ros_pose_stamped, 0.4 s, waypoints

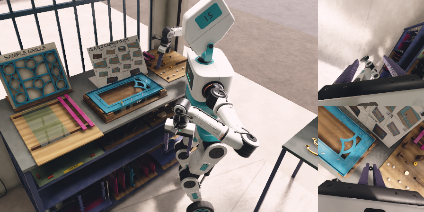R 273 -415 158, 20 -10 -98, -40 -92 1, 15. L 260 419 169, 0 0 -100, 94 -35 0, 95. Base. Camera 465 1294 1123, -10 -78 -61, -100 9 4
right_pose: {position: {x: 0.2732, y: -0.4146, z: 0.1584}, orientation: {x: 0.973, y: -0.202, z: 0.106, w: 0.027}}
right_gripper: {position: 0.0146}
left_pose: {position: {x: 0.2597, y: 0.4191, z: 0.1692}, orientation: {x: -0.821, y: -0.571, z: 0.001, w: 0.001}}
left_gripper: {position: 0.0948}
base: {forward: 0.0000, left: 0.0000, turn_left: 0.000}

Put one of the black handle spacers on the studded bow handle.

right_pose: {position: {x: 0.3379, y: -0.2848, z: 0.1578}, orientation: {x: 0.950, y: -0.293, z: 0.103, w: 0.031}}
right_gripper: {position: 0.0001}
left_pose: {position: {x: 0.2602, y: 0.4192, z: 0.1697}, orientation: {x: -0.821, y: -0.571, z: 0.000, w: 0.001}}
